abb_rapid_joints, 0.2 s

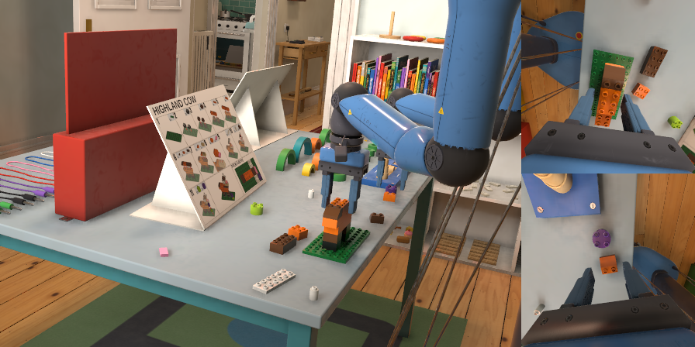R joints 35 -12 105 0 -92 -134, 310 -375 48, 0 0 -100, -99 -16 0, 52. L joints -38 -8 110 0 -102 -49, 318 27 100, 0 0 -100, 100 5 0, 49. Torso joints 733. Base. Camera -66 1207 520, 42 -86 -29, -89 -46 7
T_ROB_R: MoveAbsJ [34.5,-12.1,104.6,-0.2,-92.4,-133.8], vmax, fine, tool0;
T_ROB_R: g_MoveTo 51.9;
T_ROB_L: MoveAbsJ [-38.3,-8.0,110.2,0.1,-102.3,-49.0], vmax, fine, tool0;
T_ROB_L: g_MoveTo 48.7;
Set_torso [732.8];
Set_base [0.0,0.0,0.0];

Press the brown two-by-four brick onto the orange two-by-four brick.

T_ROB_L: MoveAbsJ [-38.1,-7.7,112.2,0.1,-104.6,-49.2], vmax, fine, tool0;
Set_base [-0.1,0.1,0.0];
